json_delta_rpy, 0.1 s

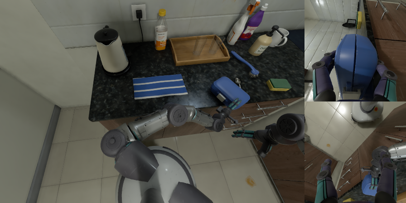R 303 -174 146, 0 0 -100, 0 100 0, 83, tips 0 -50 96, 8 49 97, -8 49 97. L 522 -110 33, 97 -23 0, 0 0 -100, 60, tips 0 36 96, 8 -35 97, -8 -35 97. Camera 32 40 585, 39 30 -87, 61 -79 0

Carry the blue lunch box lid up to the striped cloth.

{"left": {"position": {"x": -0.7, "y": -0.6, "z": 5.1}, "grip": 0.54, "thumb": {"thumb_x": 0.0, "thumb_y": -1.6, "thumb_z": -1.0}, "index": {"index_x": 0.0, "index_y": 1.7, "index_z": -1.0}, "middle": {"middle_x": 0.0, "middle_y": 1.7, "middle_z": -1.0}}}
